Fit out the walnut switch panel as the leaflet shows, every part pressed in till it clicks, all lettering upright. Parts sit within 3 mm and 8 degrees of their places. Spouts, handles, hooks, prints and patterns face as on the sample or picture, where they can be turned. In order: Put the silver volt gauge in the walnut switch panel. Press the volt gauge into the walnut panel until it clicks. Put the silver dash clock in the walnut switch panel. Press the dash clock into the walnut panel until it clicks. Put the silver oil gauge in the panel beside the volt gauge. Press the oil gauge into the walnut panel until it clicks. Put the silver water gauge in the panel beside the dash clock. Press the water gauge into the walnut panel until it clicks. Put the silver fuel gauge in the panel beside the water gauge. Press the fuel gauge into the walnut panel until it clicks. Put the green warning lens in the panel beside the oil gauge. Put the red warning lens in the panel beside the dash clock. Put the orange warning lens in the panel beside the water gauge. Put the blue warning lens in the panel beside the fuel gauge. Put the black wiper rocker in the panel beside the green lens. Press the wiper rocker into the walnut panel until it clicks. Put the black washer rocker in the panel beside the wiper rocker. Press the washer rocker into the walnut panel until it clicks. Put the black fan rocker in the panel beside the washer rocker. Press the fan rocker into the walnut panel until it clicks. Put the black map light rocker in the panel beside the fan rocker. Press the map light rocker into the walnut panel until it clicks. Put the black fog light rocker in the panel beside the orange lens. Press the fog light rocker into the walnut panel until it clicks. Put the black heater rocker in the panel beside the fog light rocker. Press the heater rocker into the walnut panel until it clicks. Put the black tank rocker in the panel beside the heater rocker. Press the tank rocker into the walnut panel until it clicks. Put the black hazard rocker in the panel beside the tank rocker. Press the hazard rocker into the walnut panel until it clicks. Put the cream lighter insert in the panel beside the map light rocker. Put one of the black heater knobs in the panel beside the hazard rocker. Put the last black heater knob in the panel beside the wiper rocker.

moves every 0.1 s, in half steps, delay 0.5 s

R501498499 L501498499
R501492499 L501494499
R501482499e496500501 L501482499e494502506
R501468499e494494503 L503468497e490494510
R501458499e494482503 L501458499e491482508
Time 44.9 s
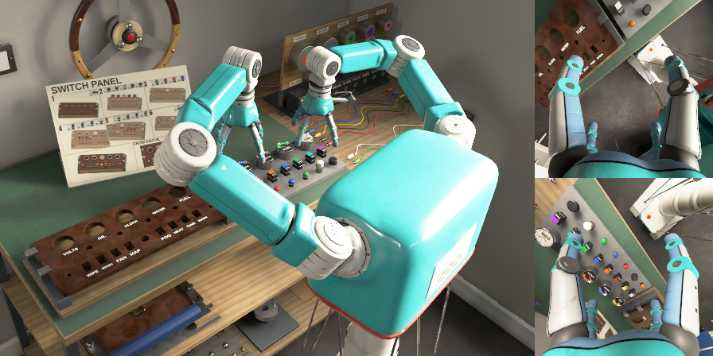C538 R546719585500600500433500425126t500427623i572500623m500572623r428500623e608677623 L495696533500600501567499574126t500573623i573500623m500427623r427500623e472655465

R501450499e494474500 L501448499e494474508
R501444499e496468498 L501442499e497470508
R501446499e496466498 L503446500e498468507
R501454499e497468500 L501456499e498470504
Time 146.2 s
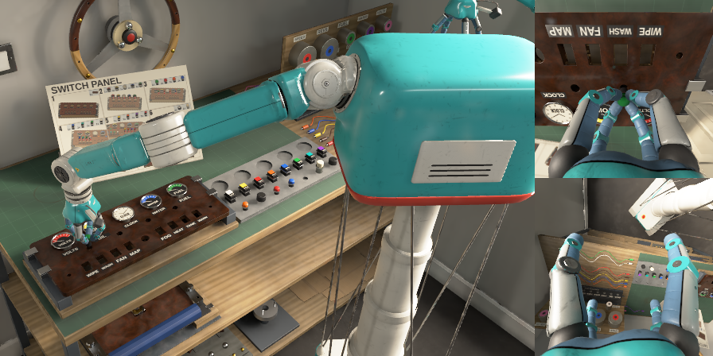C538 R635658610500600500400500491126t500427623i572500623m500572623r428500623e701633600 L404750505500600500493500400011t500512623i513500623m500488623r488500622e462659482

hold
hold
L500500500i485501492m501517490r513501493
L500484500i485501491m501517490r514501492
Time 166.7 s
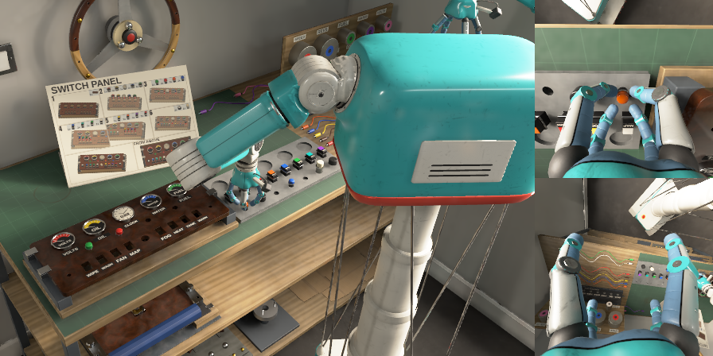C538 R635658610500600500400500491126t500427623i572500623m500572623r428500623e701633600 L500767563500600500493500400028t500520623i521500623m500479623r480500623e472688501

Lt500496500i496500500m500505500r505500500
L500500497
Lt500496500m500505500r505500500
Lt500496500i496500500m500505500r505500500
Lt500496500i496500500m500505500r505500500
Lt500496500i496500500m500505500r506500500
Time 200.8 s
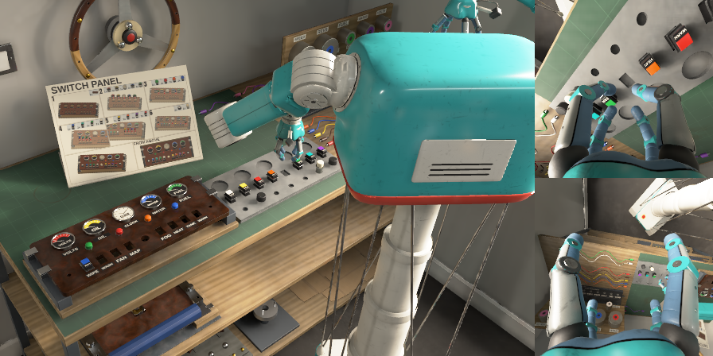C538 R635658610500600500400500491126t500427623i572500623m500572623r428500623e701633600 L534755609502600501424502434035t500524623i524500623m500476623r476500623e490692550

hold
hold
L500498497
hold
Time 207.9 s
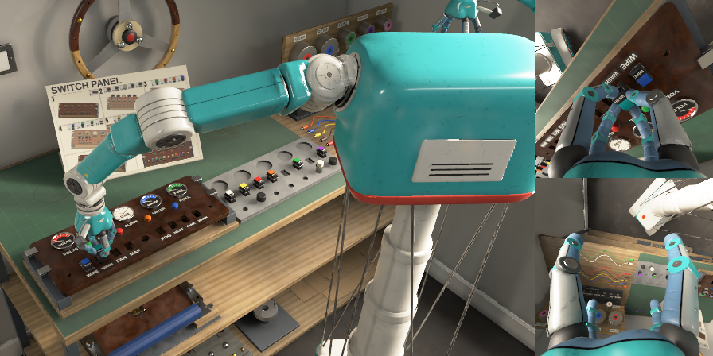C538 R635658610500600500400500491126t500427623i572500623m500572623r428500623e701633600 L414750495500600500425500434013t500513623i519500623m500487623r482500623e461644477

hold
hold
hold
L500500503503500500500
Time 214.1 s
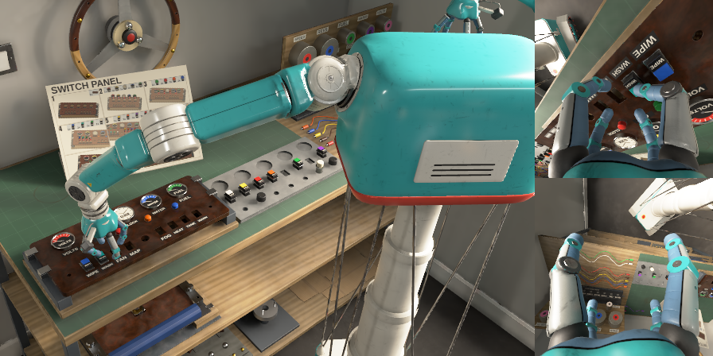C538 R636658610499600500400499491126t500427623i572500623m500572623r428500623e701633599 L418754500508599507426511434045t500526619i532500623m500468623r468500623e462652477

hold
R494500500 Lt500513503
L497508497
L499506499t500514502
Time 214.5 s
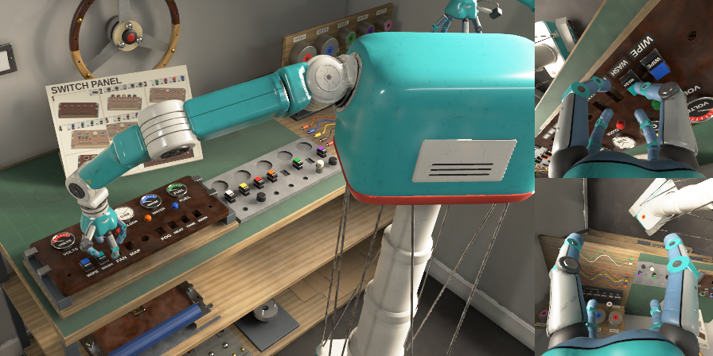C538 R635658611499600500400499491126t500427623i572500623m500572623r428500623e701633600 L417753500507600506426509434048t500529622i532500623m500468623r468500623e462650477

L499504499t500514502
L499502496t500514502
L500502497503500497500t500497500i497500500m500503500r502500500
L506494503504500496500t500485498i495500500m500505500r504500500
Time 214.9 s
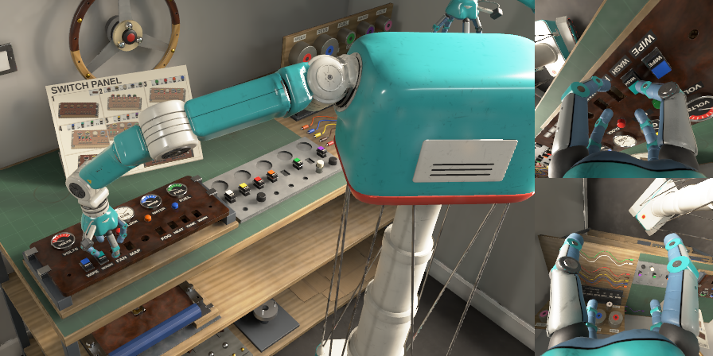C538 R635658611499600500400499491126t500427623i572500623m500572623r428500623e701633599 L417753500507600506426510434050t500530623i533500623m500467623r467500623e462650477

L511488509506502492500t500483498i495500500
L524480519t500494498i495500500m500505500r504500500
L537476534i495500500m500505500r504500500
L561478555r504500501
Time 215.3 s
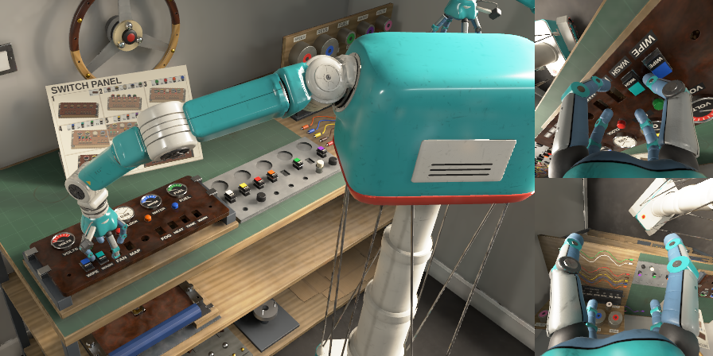C538 R634658610500600500400500491126t500427623i572500623m500572623r428500623e701633600 L417753500508599507426511434063t500543626i532500623m500467623r467500623e462650476

L575488564499500501500t500495499i497500499m500503499r502500500e485450525
L580496570499500501500t500488496i487500494m500513494r512500495e485452539
L579500569499500501500t500495500i500500501m500500501r502500500e482462553
L579500571499500501500t500500501i501500501m500499501r500500501e483470560
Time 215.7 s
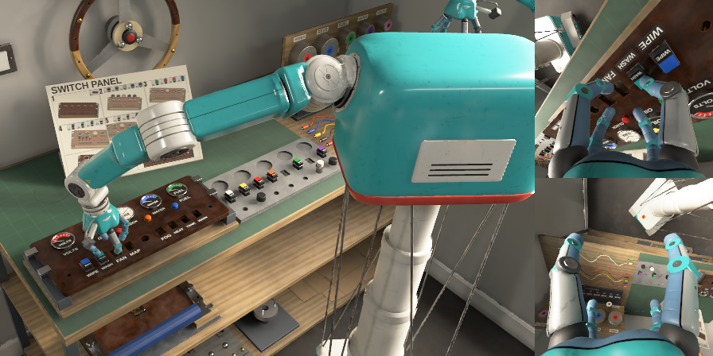C538 R634658610500600500400500491126t500427623i572500623m500572623r428500623e701633599 L420751503512599510426516435048t500534624i527500623m500473623r472500623e463649475

L580496573499500501500t500493498i491500496m500510496r511500496e486480560
L579496571499498501500t500499501i503500501m500497501r498500501e490494545
L579498571499498501500t500500501
L579500571499500501500
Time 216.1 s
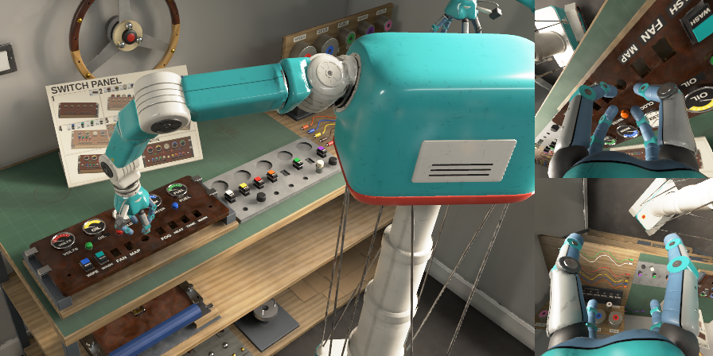C538 R634658610500600500400500491126t500427623i572500623m500572623r428500623e701633600 L436749518511599509425514435030t500524621i519500620m500481620r479500621e460638480

R500498497 L579500571497500503500
L577498573
L577498573499500501500
L577498573497500503500
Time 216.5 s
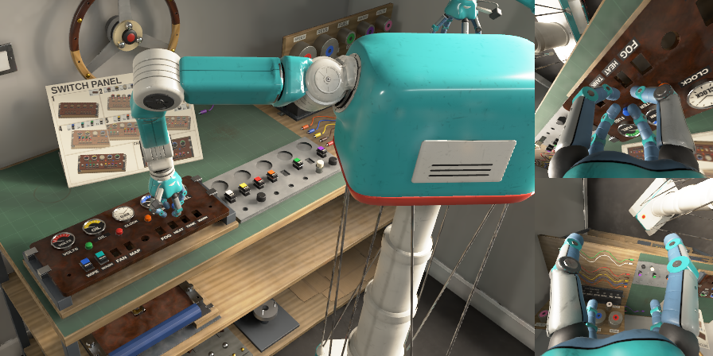C538 R635658611500600500400500491126t500427623i572500623m500572623r428500623e701633600 L454749534509599508425512435027t500522622i518500621m500482621r481500621e457633492

L579500574
L577500573500500503500
L579502571500500503500
L579504571499500501500
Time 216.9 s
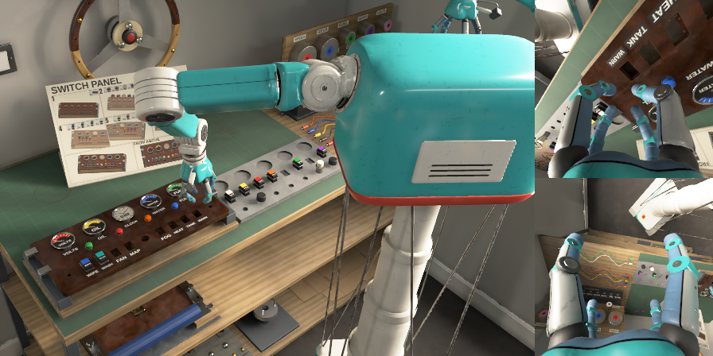C538 R635658610500600500400500491126t500427623i572500623m500572623r428500623e701633600 L471749551508599506425510435034t500524623i524500623m500476623r476500623e456643496

L577506573499500501500
L576508571500500503500
L579508571498500504500
L579506571
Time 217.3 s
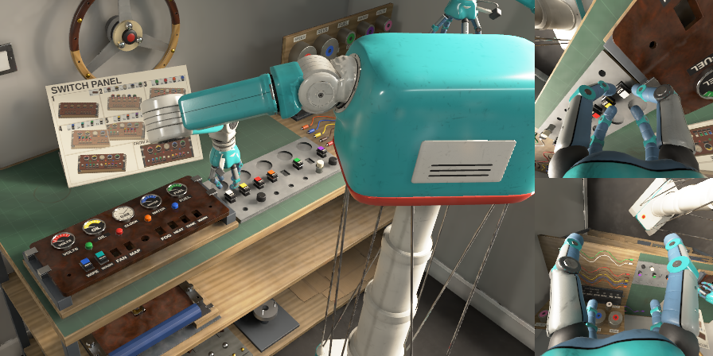C538 R635658610500600500400500491126t500427623i572500623m500572623r428500623e701633600 L488750567506600505425508435034t500524623i524500623m500476623r476500623e458661504

L577506573499502501500
L577506573
L579506574499500501500
L580508573
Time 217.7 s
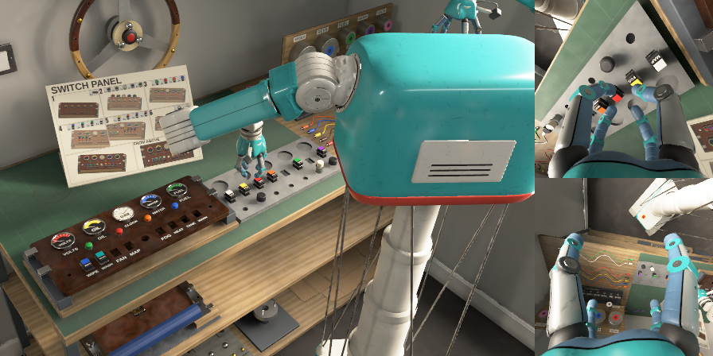C538 R635658611500600500400500491126t500427623i572500623m500572623r428500623e701633600 L506752583504600504425506434034t500524623i524500623m500476623r476500623e465678519

L577508570500500503500
L563514558500500503500
L550520547
L529516525
